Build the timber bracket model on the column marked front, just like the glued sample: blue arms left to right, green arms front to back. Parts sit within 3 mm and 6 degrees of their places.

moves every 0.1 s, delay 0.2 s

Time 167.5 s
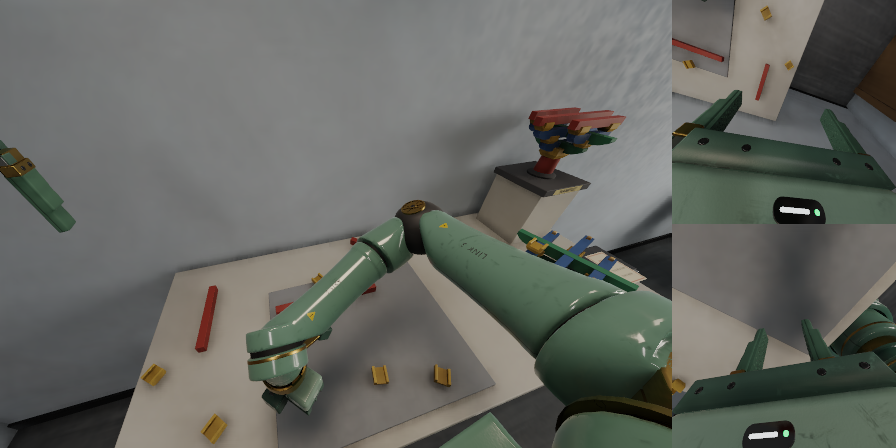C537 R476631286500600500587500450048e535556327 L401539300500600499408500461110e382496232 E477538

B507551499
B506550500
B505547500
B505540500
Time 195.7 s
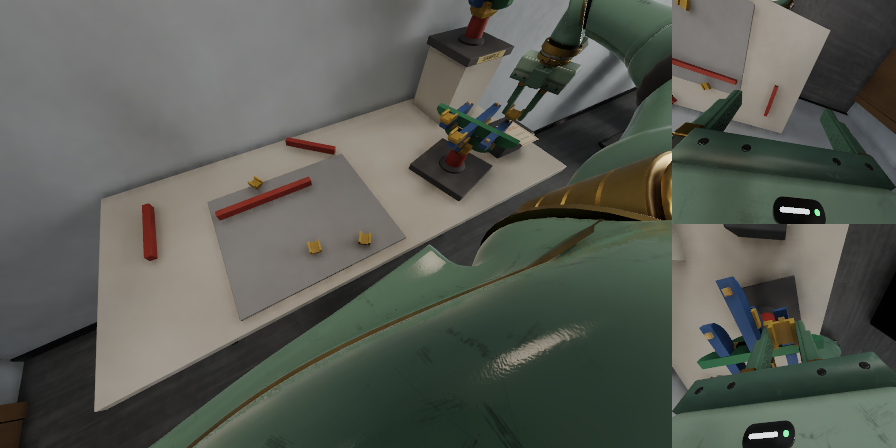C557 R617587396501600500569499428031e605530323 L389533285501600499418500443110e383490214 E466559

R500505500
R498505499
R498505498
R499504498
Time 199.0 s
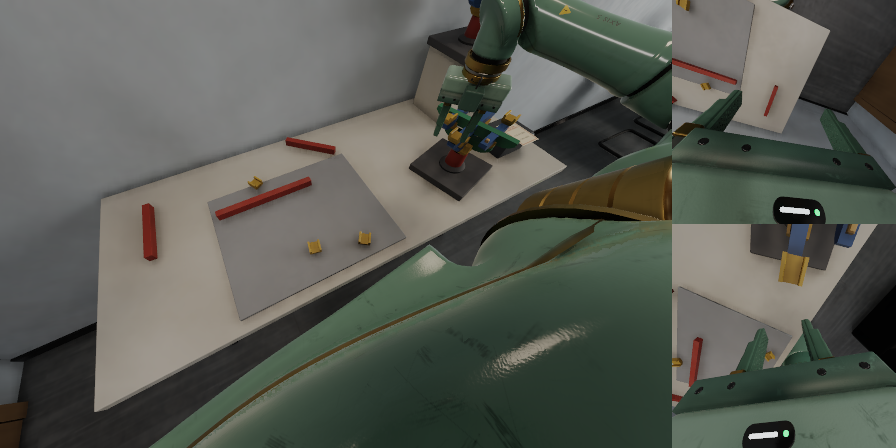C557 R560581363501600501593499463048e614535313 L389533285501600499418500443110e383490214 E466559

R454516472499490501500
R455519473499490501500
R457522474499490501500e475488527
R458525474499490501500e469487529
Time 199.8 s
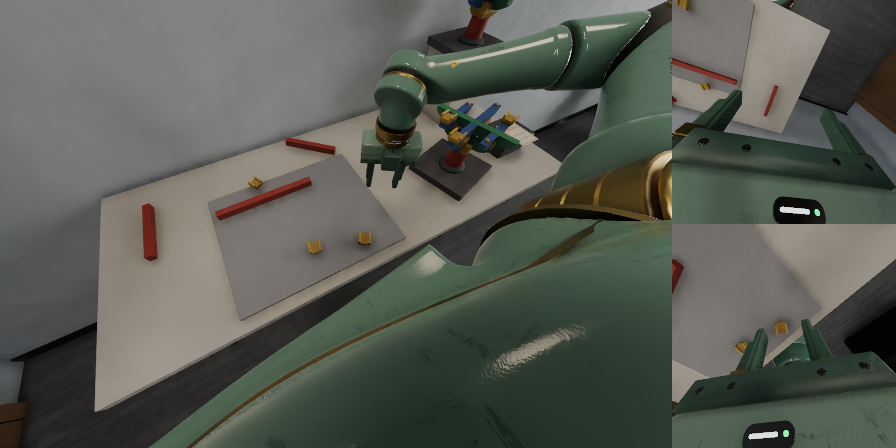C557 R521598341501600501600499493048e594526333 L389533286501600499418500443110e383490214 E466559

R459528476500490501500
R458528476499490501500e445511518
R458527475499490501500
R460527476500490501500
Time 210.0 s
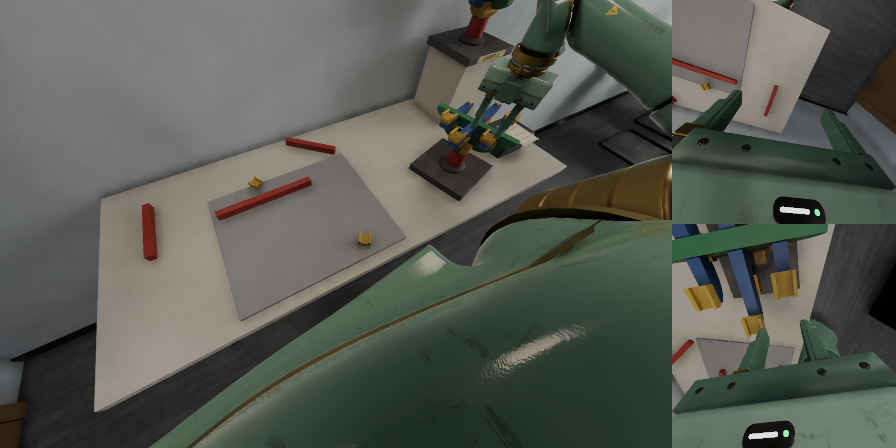C557 R583580367501600500575500434044e618538305 L389533285501600499418500443110e383490214 E466559

R457504471499491501500
R457509472500491501500
R458515472499491501500
R461521473499490501500
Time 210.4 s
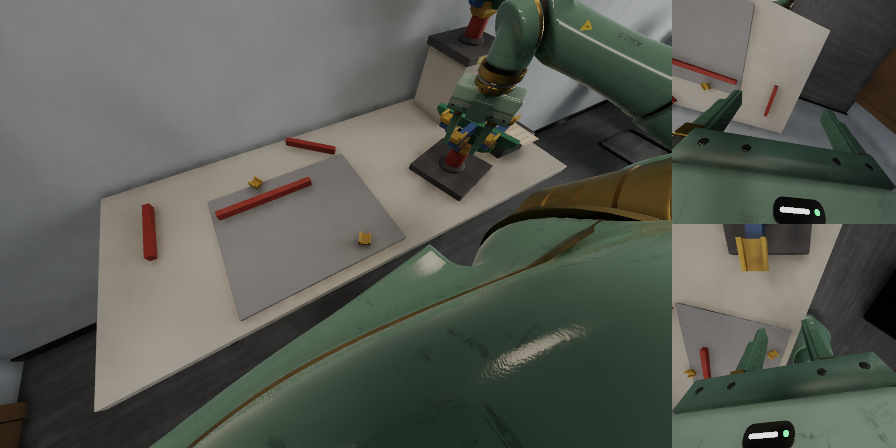C557 R564581355501600501584500445048e617539306 L389533285501600499418500443110e383490214 E466559

R463526475500490501500
R465529476500491501500
R467531478499491501500
R468534478499491501500
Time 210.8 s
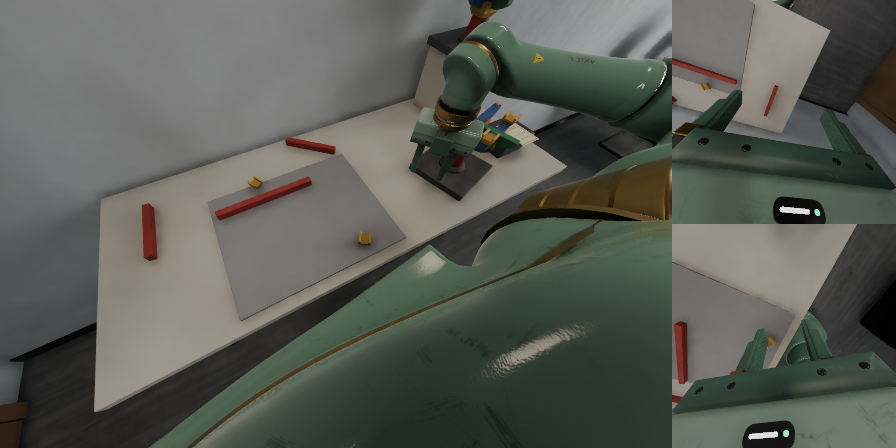C557 R547591344501600501591499458048e614536312 L389533285501600499418500443110e383490214 E466559

R468535479500491501500
R468535479500491501500
R468535479500491501500
R470534480500491501500
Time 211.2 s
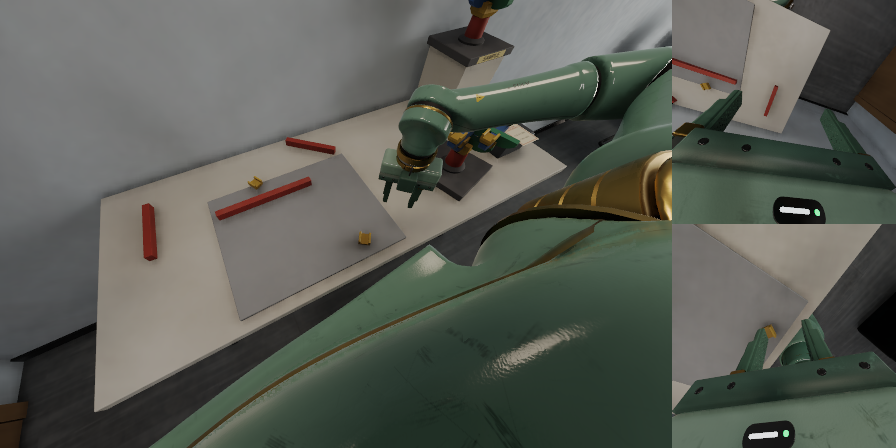C557 R533607334501600500596499471048e604531325 L389533285501600499418500443110e383490214 E466559

R472531481500492501500
R477525485500494501500
R484517490500496501500
R492510494
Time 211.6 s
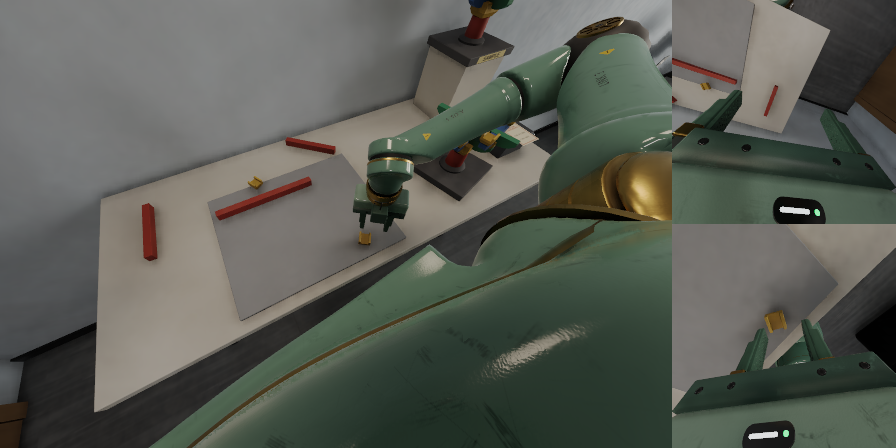C557 R520621325501600500599499483048e585533339 L389533285501600499418500443110e383490214 E466559

R497504498500499501500
hold
hold
hold
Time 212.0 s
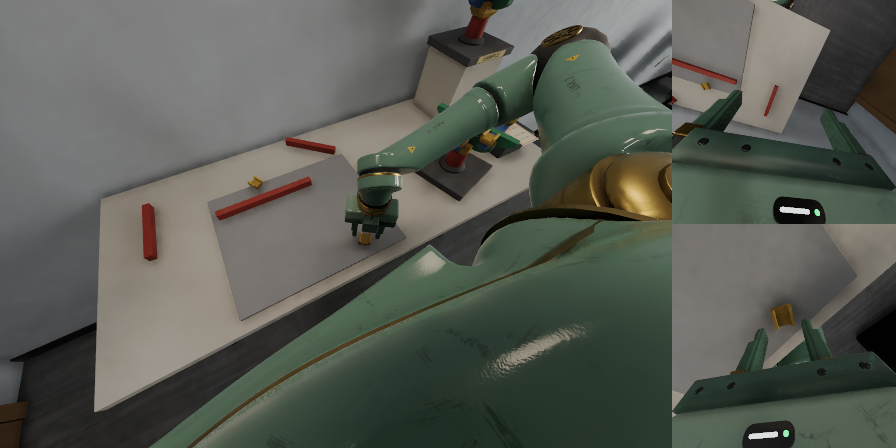C557 R516625324500600500599500486048e578536342 L389533285501600499418500443110e383490214 E466559

hold
R501506501
R501514503
R501520503
R501522502
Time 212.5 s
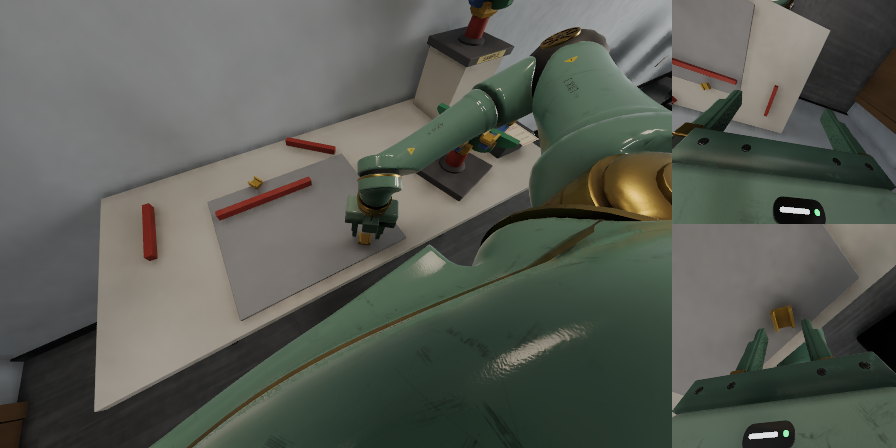C557 R517627324500600500599500486048e578536342 L389533285501600499418500443110e383490214 E466559

R500517501
R500511500500501500500
hold
hold
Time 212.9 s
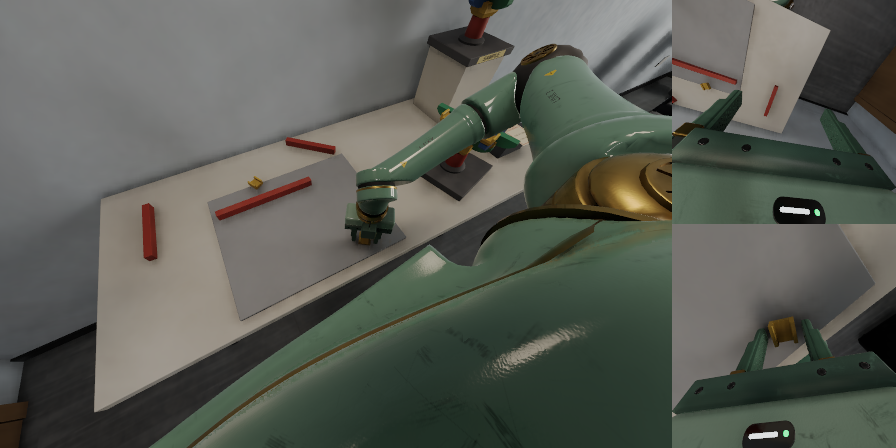C557 R517635325500600500599500486048e576541343 L389533285501600499418500443110e383490214 E466559

hold
R500500500500500500460
R500500500500500500460
R500500499500500500469
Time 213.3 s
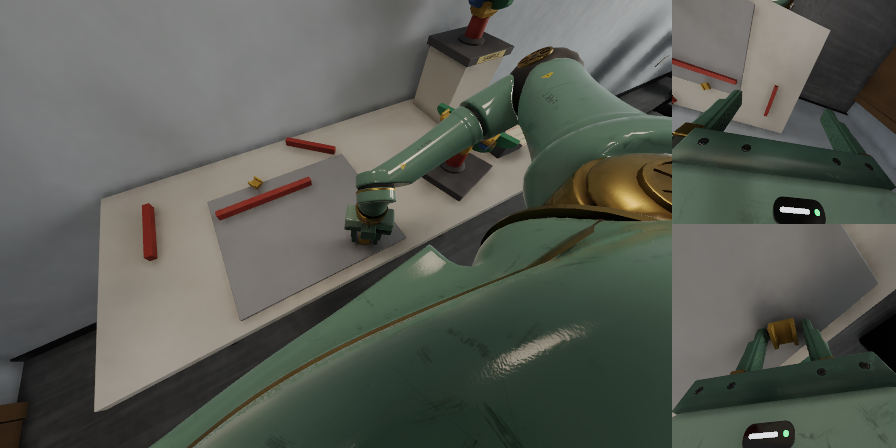C557 R517636325500600500599500485046e576541343 L389533285501600499418500443110e383490214 E466559

hold
R501497499
R501491500
R500483500
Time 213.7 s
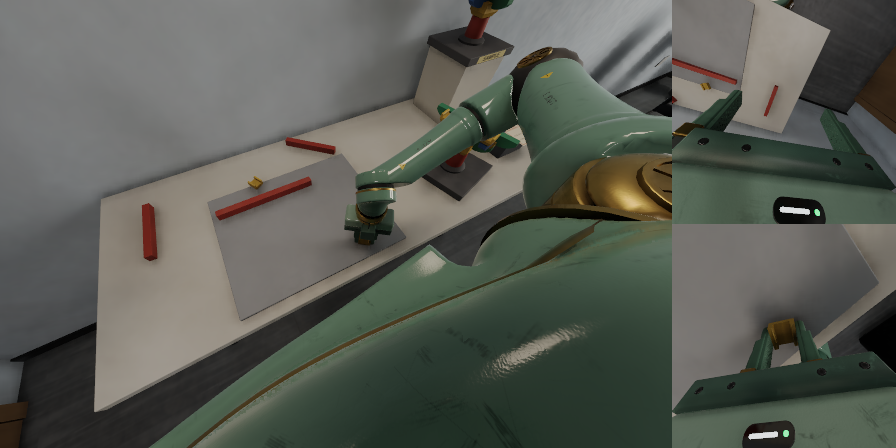C557 R517636325500600500599500485031e576541343 L389533285501600499418500443110e383490214 E466559

R499474499
R500473499e506484499
R500480500
R500489500
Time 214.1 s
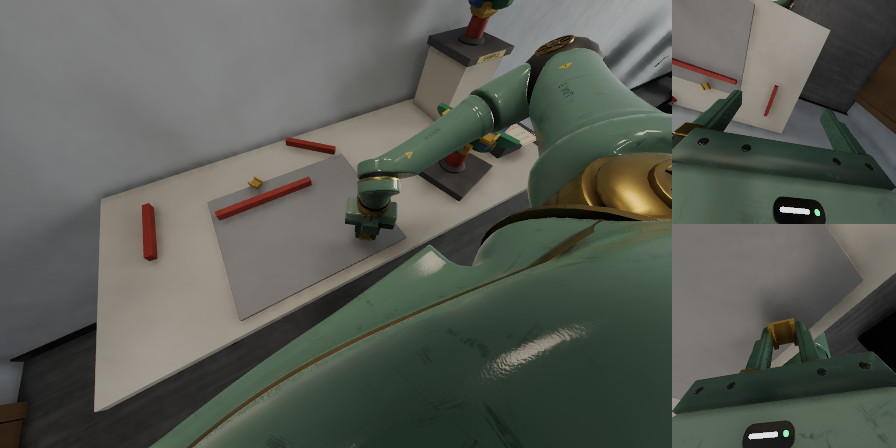C557 R517627325500600500599500485031e578538342 L389533285501600499418500443110e383490214 E466559

hold
hold
hold
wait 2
B502499500
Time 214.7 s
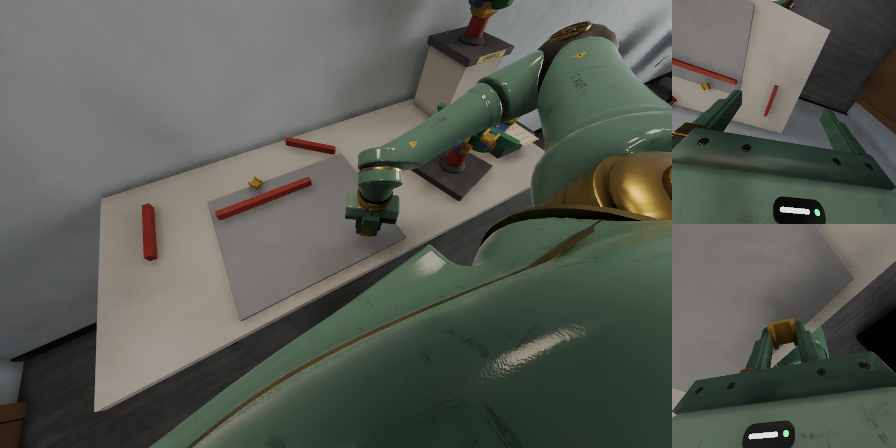C557 R517623325500600500599500485031e579535342 L389533285501600499418500443110e383490214 E466559

B507499500
B511498500
B515497500
B519497500
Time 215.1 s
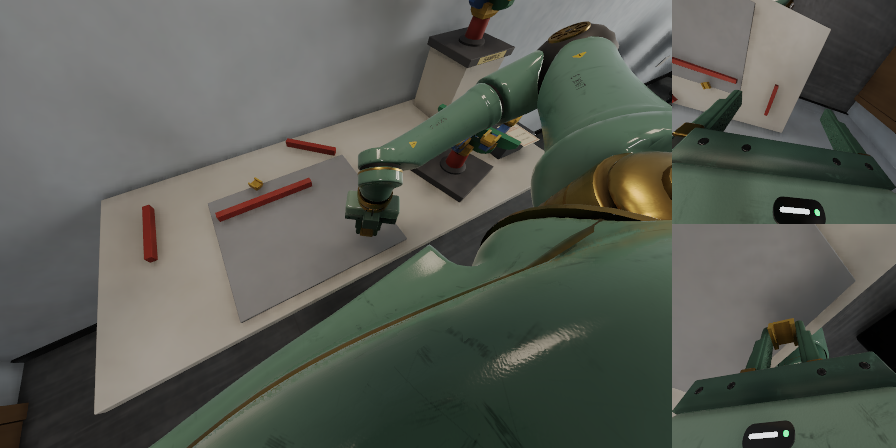C557 R517623325500600500599500485031e579535342 L389533285501600500418500443110e383490214 E466559

B522497500
B524496500
B526495499
B526495499
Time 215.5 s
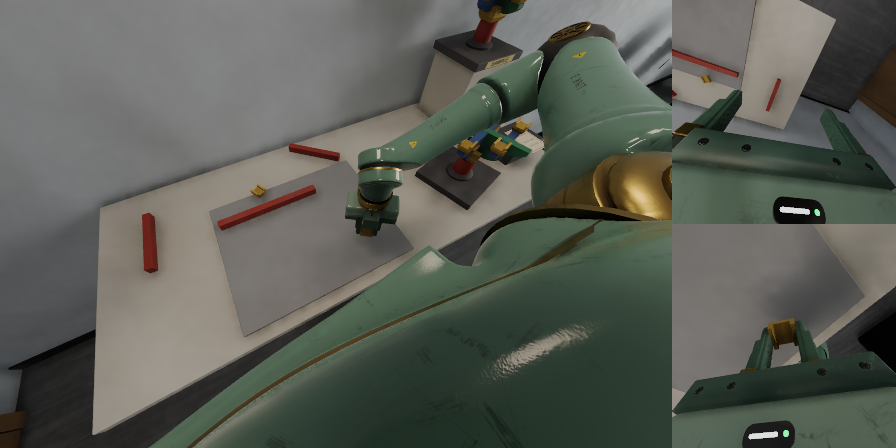C557 R517623325500600500599500485031e580535341 L389533285501600499418500443110e384490213 E466559

B526496500
B524496500
R500499499 B522496500
B520497500
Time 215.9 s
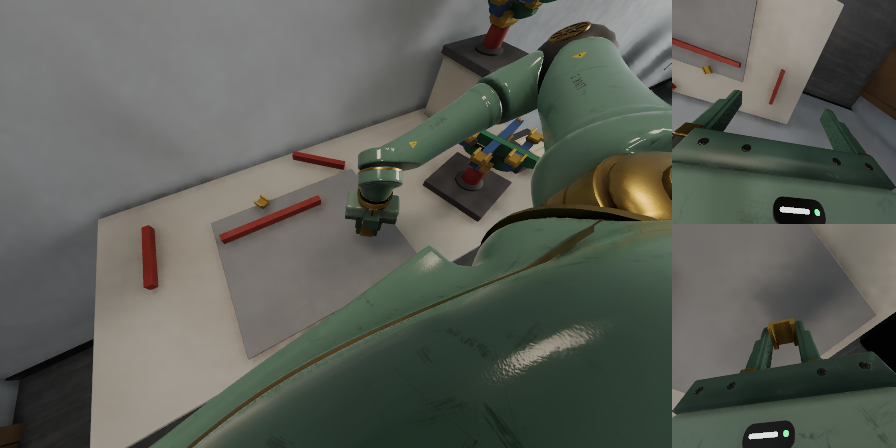C557 R517623325500600500599500485031e580535340 L389533285501600499418500443110e384490213 E466559

B516497500
B512498500
B507499500
hold
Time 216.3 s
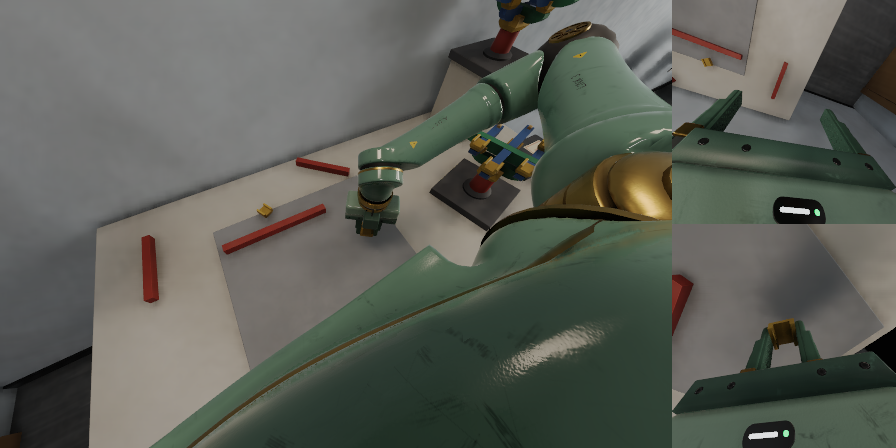C557 R517623324500600500599500485031e580535341 L389533285501600499418500443110e384490213 E466559

hold
hold
hold
R501499501
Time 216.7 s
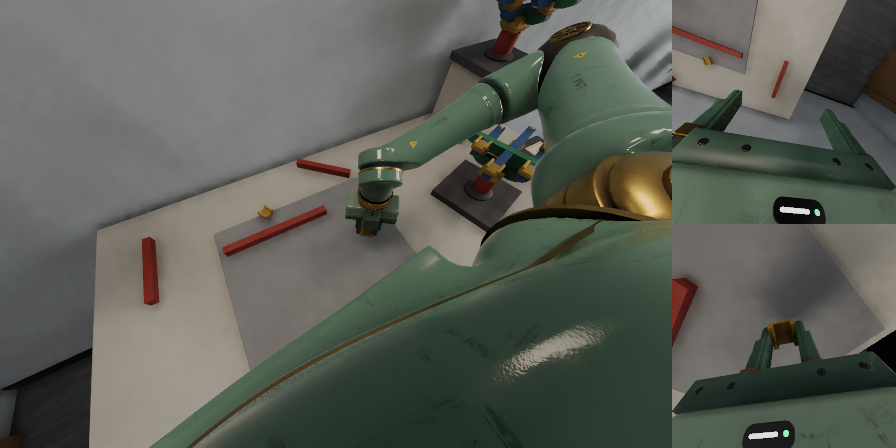C557 R517623325500600500599500485031e579535342 L389533285501600499418500443110e383490214 E466559

R506494502500501500500
R512488505500502500500
R522479511500504500500
R530472516500506500500
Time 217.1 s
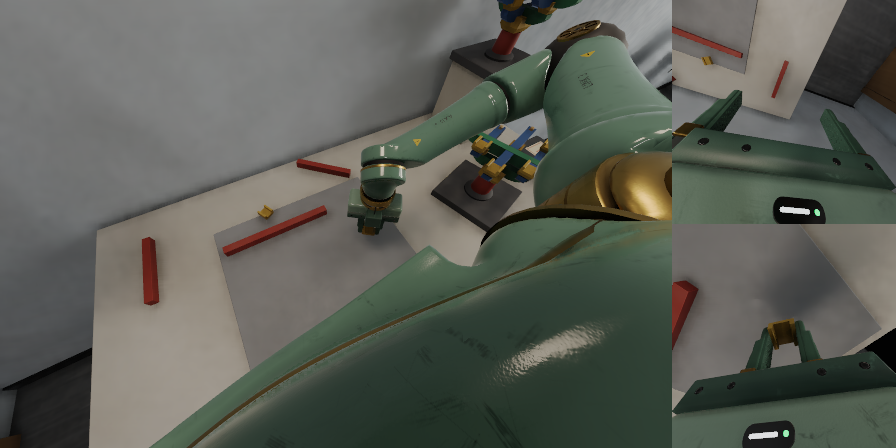C557 R519621325500600500599500484031e581534341 L389533285501600499418501443110e383490214 E466559

R534468518500507500500
R535467518500507499500
R534468518500507499500
R535468518500507499500
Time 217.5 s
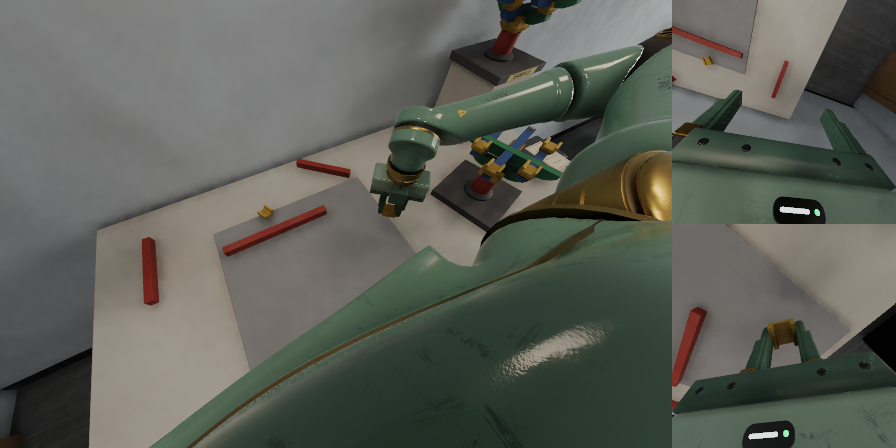C557 R532609333500600500597500476031e599531330 L389533285501600499418501443110e383490214 E466559

R535467519499507499500
R535467519499507499500
R536468520500507499500
R537469520500507499500
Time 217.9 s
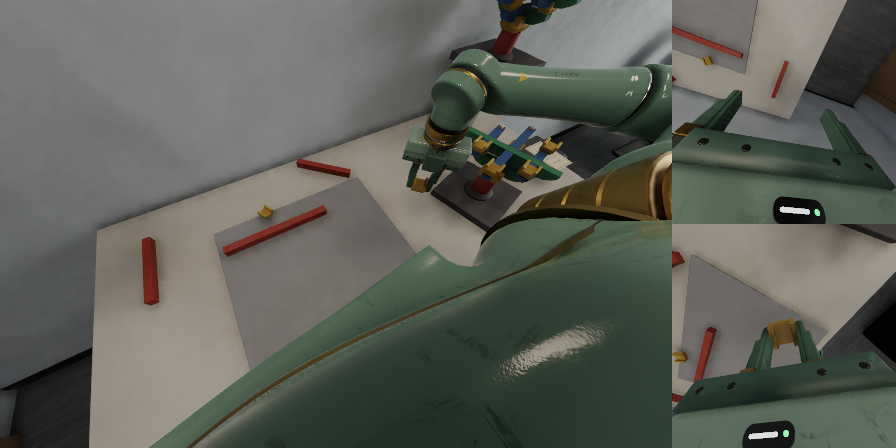C557 R547594341500600499594500465031e613535314 L389533285501600499418501443110e383490214 E466559

R538472521500507499500
R540475522500508499500
R542480523500508499500
R544485524500507499500e503499493
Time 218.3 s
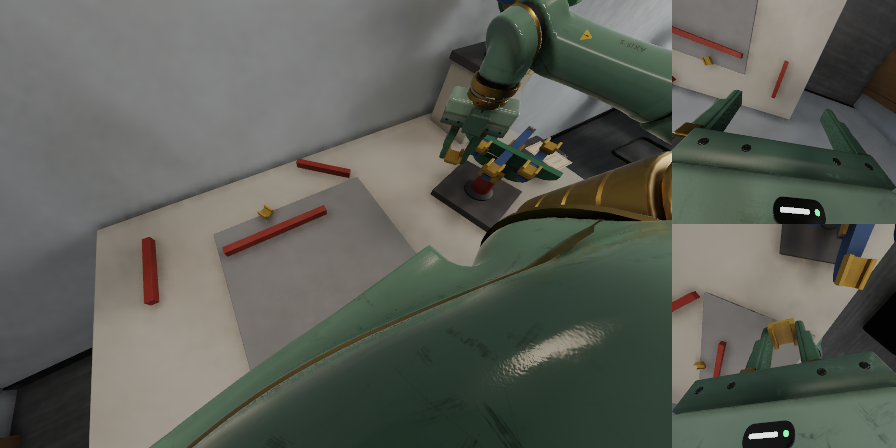C557 R564581350499600499590500456031e618537304 L389533285501600499418501443110e383490214 E466559

R545491525500507499500e502499496
R546496526500507499500e501498498
R547502526501507499500e501497500
R546507525501508499500e498498503
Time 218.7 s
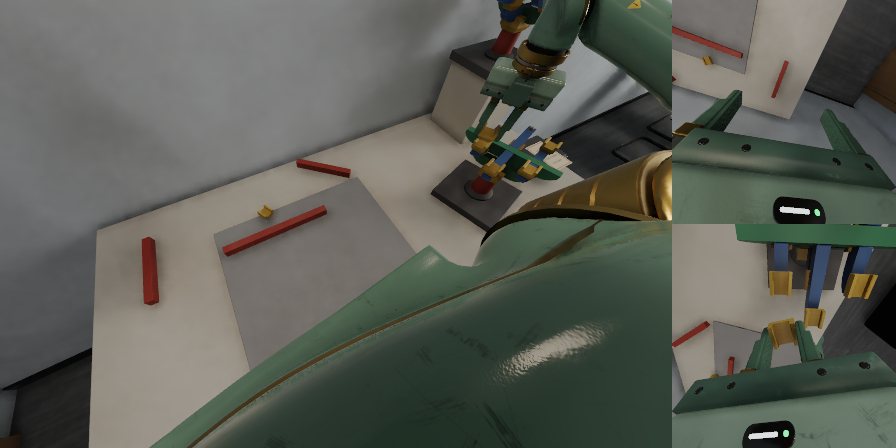C557 R583576361499600499584500446031e620537301 L389533285501600499418501443110e383490214 E466559

R545509525500508498500e497498506
R545511525501507499500e496498510
R546512525501507499500e494497513
R545511525501507499500e491496517
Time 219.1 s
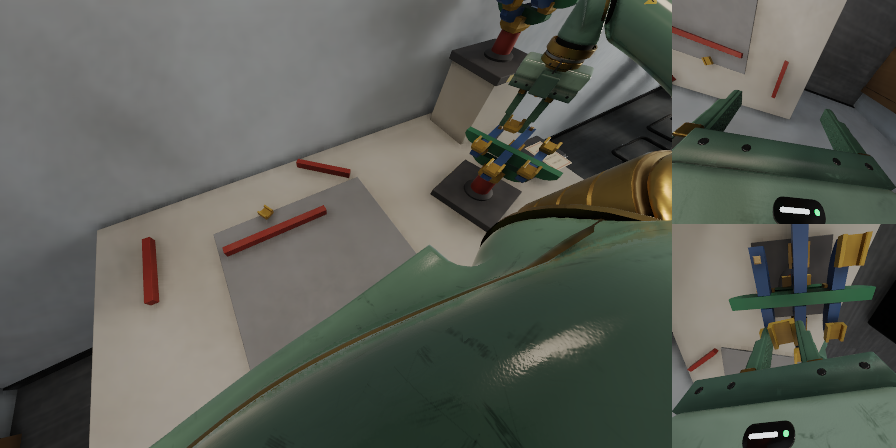C557 R603579372499600498578499437031e619536302 L389533285501600499418501443110e383490214 E466559

R543510524501507498500e489495521
R538509522501506498500
R528507516501504499500
R518504510501502499500
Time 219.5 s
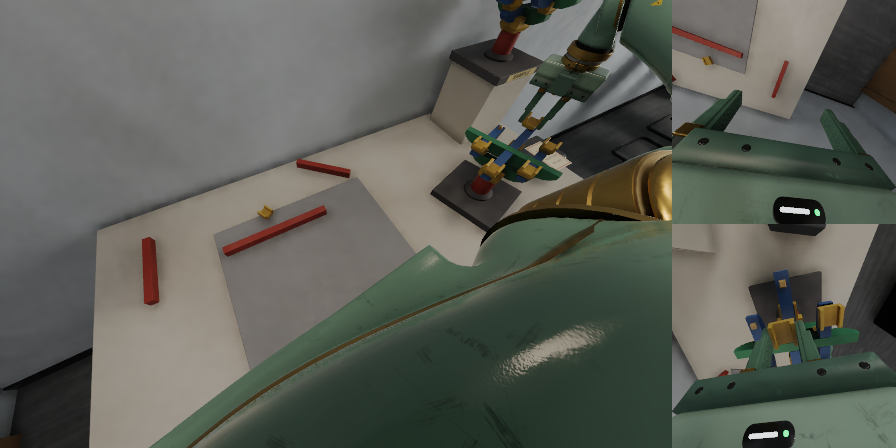C557 R621584382499600498571499429031e616534309 L389533286501600499418500443110e383490214 E466559

R509501505
hold
hold
hold
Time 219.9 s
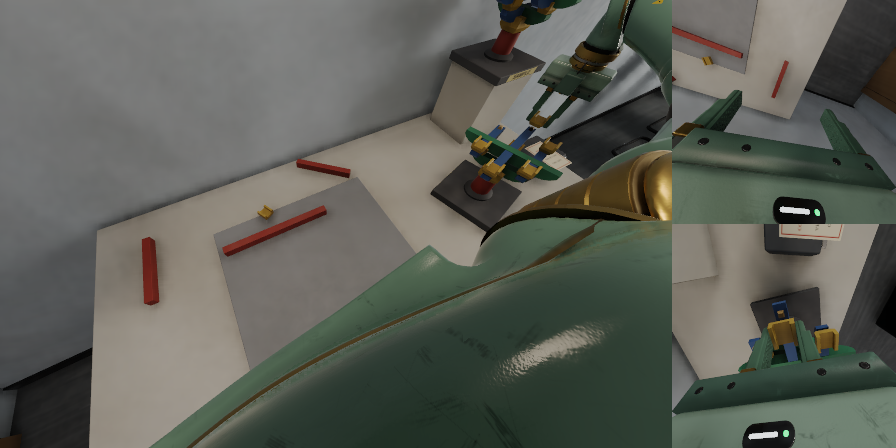C557 R628586386500600499569500427031e612532315 L389533285501600499418500443110e383490214 E466559

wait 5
R504502503
R507504507
R507505507500501499500
R505505505
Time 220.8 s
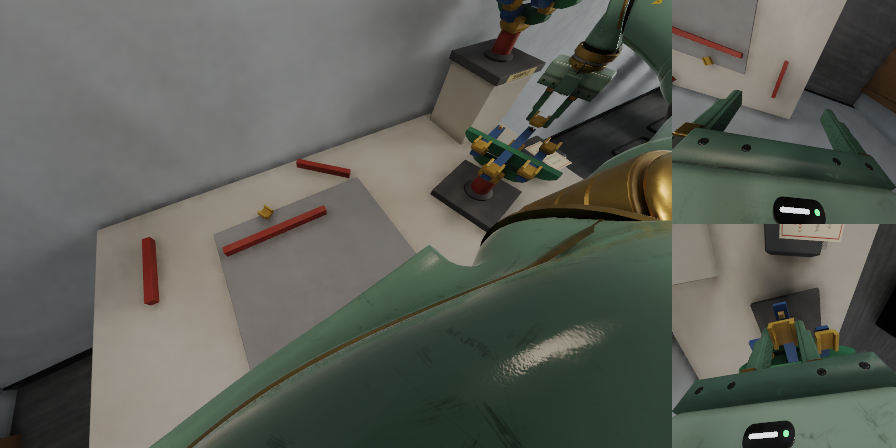C557 R629586387500600499569500427031e611532316 L389533286501600499418500443110e383490214 E466559

R502505501
R500505499
R499505498
R498505498
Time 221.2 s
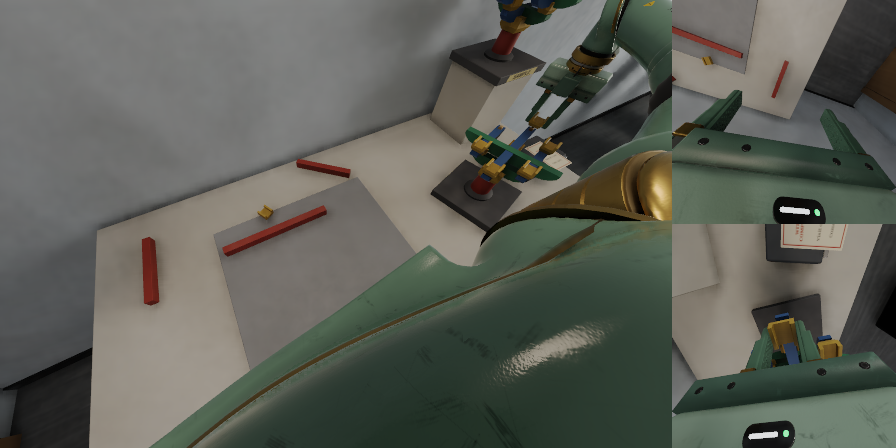C557 R631589389501600499568499427031e609532320 L389533285501600499418500443110e383490214 E466559

R499505499
R500504499
hold
hold
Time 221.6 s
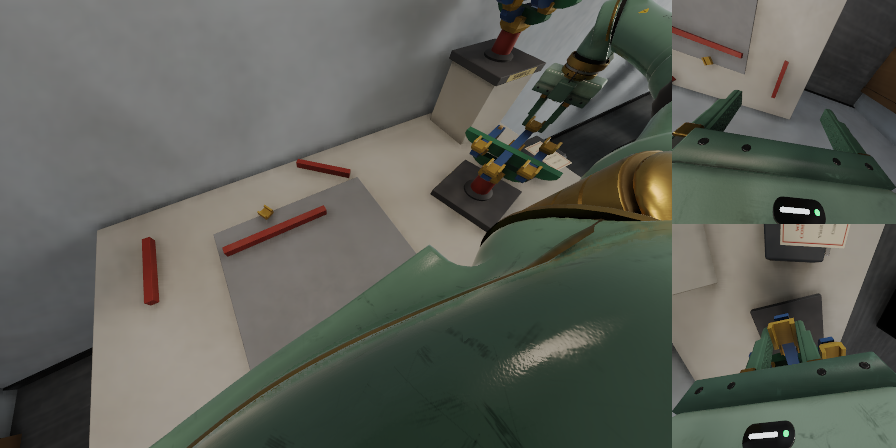C557 R630591388501600499568499427031e609532319 L389533285501600499418500443110e383490214 E466559

hold
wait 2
R500500500500500500515
R500500500500500500513
hold
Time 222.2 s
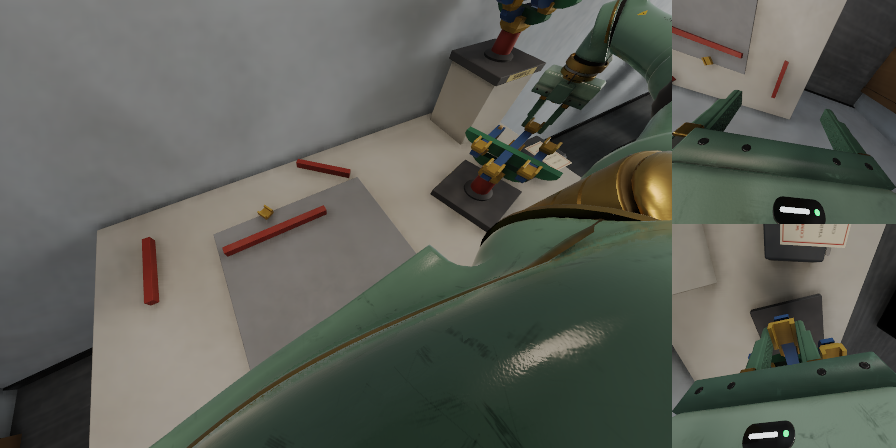C557 R630592388501600499568499427031e609532319 L389533285501600499418500443110e383490214 E466559

hold
R500496499
R500490499
R500483500
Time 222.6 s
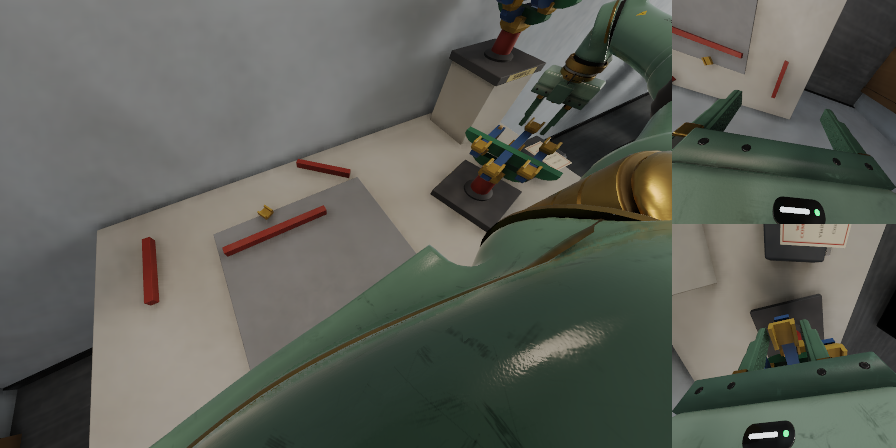C557 R630592388501600499568499427044e609532319 L389533285501600499418500443110e383490214 E466559

R500478500
R494479497
R483483492500499500500
R471489486500499500504
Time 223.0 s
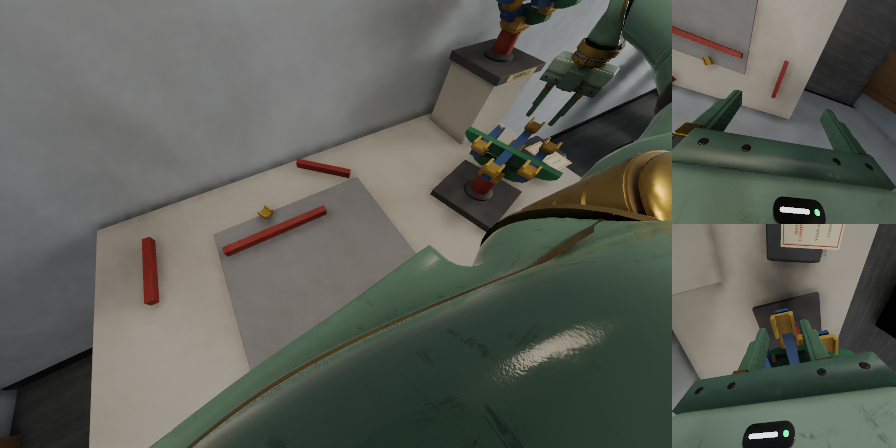C557 R630584388501600499568499427044e610531319 L389533285501600499418500443110e383490214 E466559

R460495480500499500500e514509477
R454498477499498500500e511510479
R451499478e508508484
R450500479499499501500e505505490
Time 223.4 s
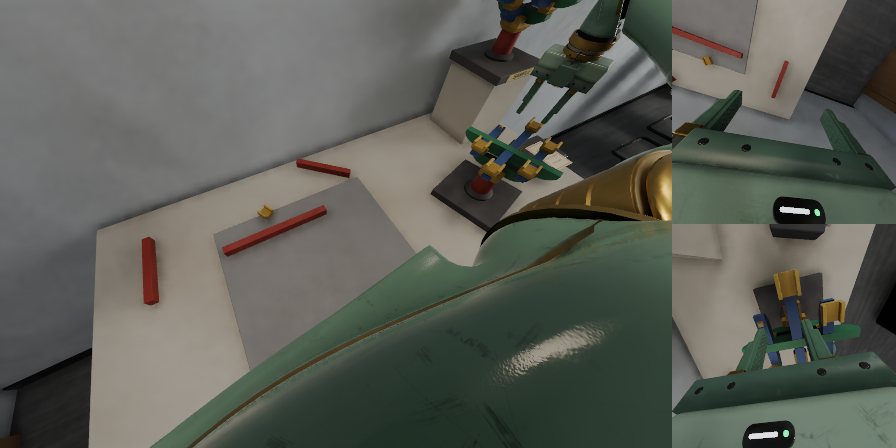C557 R616579382501600500569499428048e615533310 L389533285501600499418500443110e383490214 E466559

R450501479499499501500e503503494
R450500480499498502500e501503497
R450500481e499501502
R450501482499499501500e497499506
